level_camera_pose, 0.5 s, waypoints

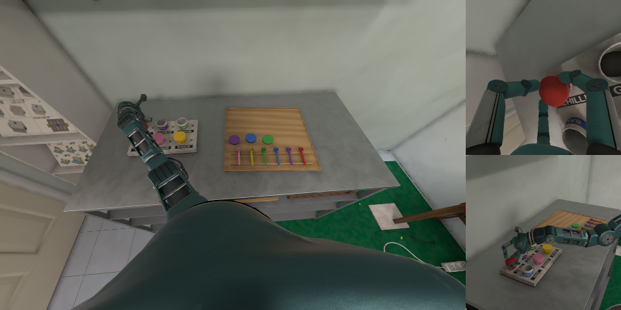R -473 552 565, -32 79 52, 42 62 -67, 45, tips 0 -15 145, 33 19 151, -33 19 152. Base. Camera 639, 0 84 54, 100 0 0
R382638391468579552542562433045t500500500i500500500m500500500 B500500500

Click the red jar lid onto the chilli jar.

R382639391467579552541562433030t500497501i474485490m526485489 B500500499
